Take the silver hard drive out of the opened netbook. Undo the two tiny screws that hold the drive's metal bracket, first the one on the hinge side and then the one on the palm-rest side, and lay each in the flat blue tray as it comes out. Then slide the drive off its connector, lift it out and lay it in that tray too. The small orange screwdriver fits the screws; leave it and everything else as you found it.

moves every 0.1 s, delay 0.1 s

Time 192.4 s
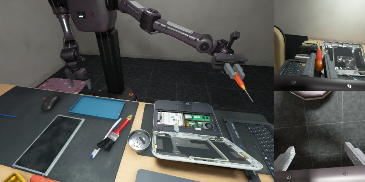C538 R409626420500600500597500478110e374589502 L587567349484507402401500516017e516536439

R499520501e501520498 L498518502e502523502
R500520501e501520498 L498520501e503523503
R500519501e502520498 L499519501e503522502
R499520501e501520498 L499519502e503522502
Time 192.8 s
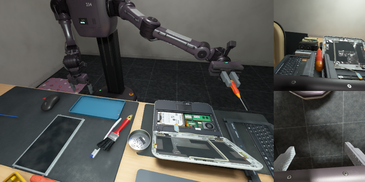C538 R409635420500600500597500478110e374598502 L587576349484507402401500516017e516546439

R499520501e501520499 L499519502e502522502
R499521501e501520498 L498519502e502522502
R500520501e501520498 L498519501e503522502
R500519501e501520498 L499518501e503522502
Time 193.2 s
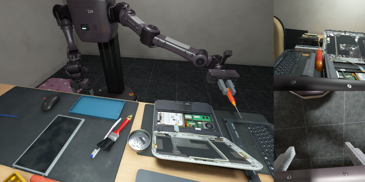C538 R409644420500600500597500478110e374608502 L587585349484507401401500516017e516555439

R499520501e501520498 L499519502e503523502
R499520501e501520499 L499519502e503522502
R499520501e501520498 L498519501e502522502
R500520501e501520498 L499519501e502522502
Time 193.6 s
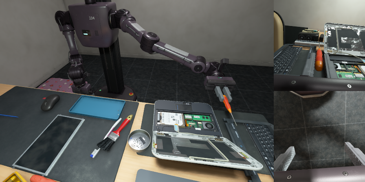C538 R409653420500600500597500478110e374617502 L587594349484507402401500516017e516564439

R500520500e501520498 L499519502e502522502
R500520500e501520498 L499519502e502522502
R499519501e501520499 L498518501e502522502
R499517501e501519499 L498515501e502521501
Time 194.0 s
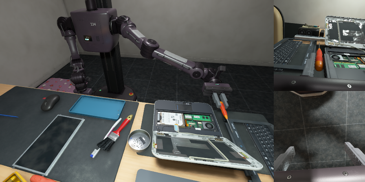C538 R409663420500600500597500478110e374626502 L587603349484507401401500516017e516573439

R499514501e501519497 L499512502e501519500
R500510501e501515497 L499509502e501515500
R500507501e501509498 L499506501e502510501
L499502501
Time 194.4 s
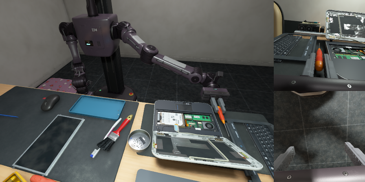C538 R409669420500600500597500478110e374634501 L587610349484507402401500516017e516581438

hold
hold
hold
L498500501
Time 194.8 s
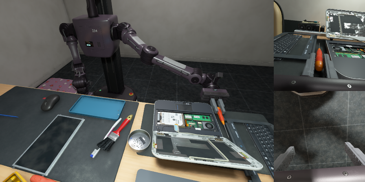C538 R409670420500600500597500478110e374635501 L587611349484507402401500516017e516582438

L499501501
L499503500
L499504500501500500500
L499504500
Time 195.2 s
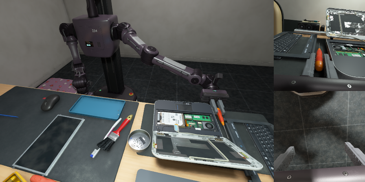C538 R409670420500600500597500478110e374635501 L587612349484507402401500516017e517582439

R499500500 L499504501
L499503501
hold
R500500501
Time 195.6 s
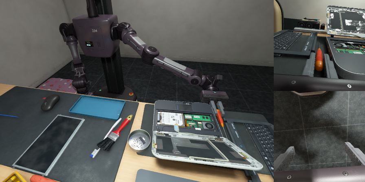C538 R409670420500600500597500478110e374635501 L587614348484507402401500516017e517583440

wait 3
L499500501500500500510
L499500501500500500508
hold
hold
L498499501
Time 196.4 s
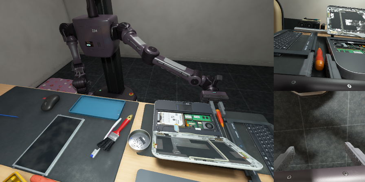C538 R409670420500600500597500478110e374635501 L587614348484507402401500516025e518583440

hold
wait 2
L498498504
L499498507
L499498511
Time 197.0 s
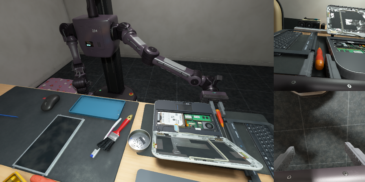C538 R409670420500600500597500478110e374635501 L587614349484507402401500516025e517583440

L500498515
L501497518
L502495519
L501489518
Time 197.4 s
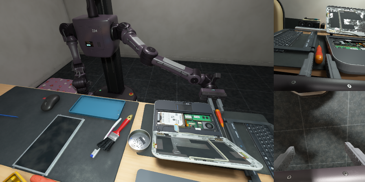C538 R409670420500600500597500478110e374635501 L588614354484507402401500516025e515583438

L501484516
L500483511
L499485506
L499490503
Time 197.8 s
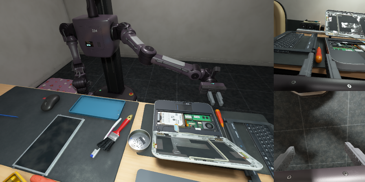C538 R409670420500600500597500478110e374635501 L589609361484507402401500516025e513581436

hold
hold
hold
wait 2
L500500500
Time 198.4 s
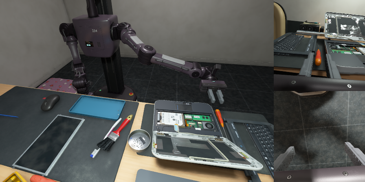C538 R409670420500600500597500478110e374635501 L589607361484507402401500516025e512580436

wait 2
L499498501
hold
R499499501
R499494501e501495498 L499493501e502497502
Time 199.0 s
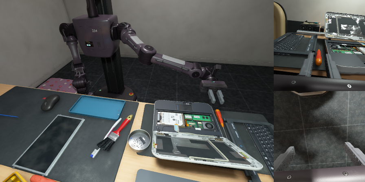C538 R409670420500600500597500478110e374635501 L589607361484507402401500516025e513580436

R499486501e501486498 L499485501e502489502
R500479500e501479498 L499478501e502482502
R500475501e501477498 L499474502e502479501
R500475501e501478498 L499474501e501478501
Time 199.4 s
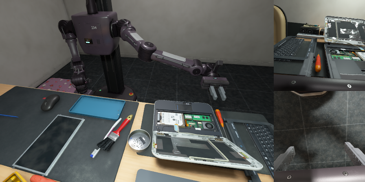C538 R409663420500600500597500478110e374630501 L589600361484507402401500516025e513575436

R499478501e501479498 L499477501e502480501
R499484500e501480499 L499484501e503483503
Re501488500 L499492501
R500499501
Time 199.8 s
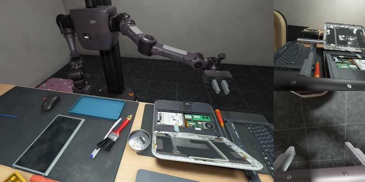C538 R409655420500600500597500478110e374621501 L589592361484507402401500516025e513566436

L499499501
hold
hold
L495498499504500499488
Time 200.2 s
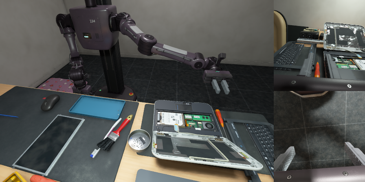C538 R409655420500600500597500478110e374620501 L589592360484507402401500516025e513565436

L490498496508500498500
L483497492514499498500
R499499501 L478496489520499497500
L474496486523499496500
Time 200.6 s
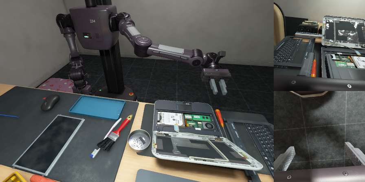C538 R409655420500600500597500478110e374620501 L584592358485524404401500515025e507567433

L473497486524498496500
L473497486525498497500
L472497485525499497500
L472501484524499496500
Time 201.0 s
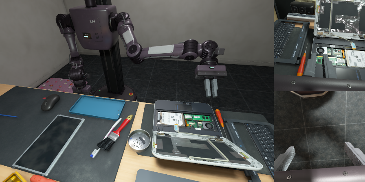C538 R409655420500600500597500478110e374620501 L572591352490559420401502513013e498576433

L472506482524499496500
L472514480524499496500
L473521479524499497500
L478523482520500497500
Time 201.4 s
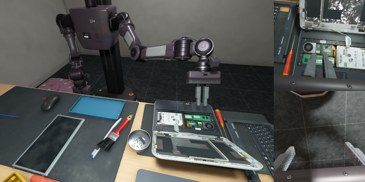C538 R409655420500600500597500478110e374620501 L560596343497584447401504512013e503577435

L484522487515500498500
L490519493508500499500
L495514498503500499500
L497509499
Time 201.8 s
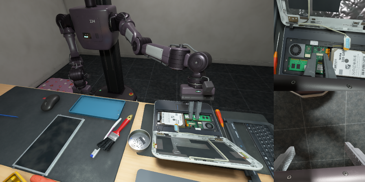C538 R409655420500600500597500478110e374620501 L554606338500593465401504513013e506565433

L498505500
L498502501
hold
hold
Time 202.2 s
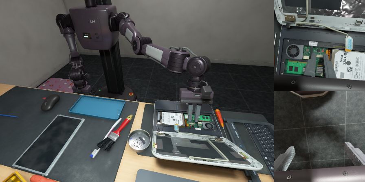C538 R409655420500600500597500478110e374620502 L554609337500594465401505513013e506565433

hold
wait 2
L498498504
hold
hold
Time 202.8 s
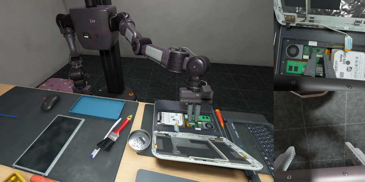C538 R409655420500600500597500478110e374620502 L554609338500593465401505513013e506566433

hold
L499499502
L499500502
L499502501
L499503501
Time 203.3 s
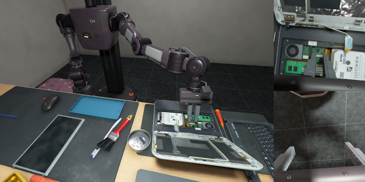C538 R409655420500600500597500478110e374620501 L554609337500593464401505513013e506566433

L499504502e502500501
L499504502e503500501
L499503502
L498501502
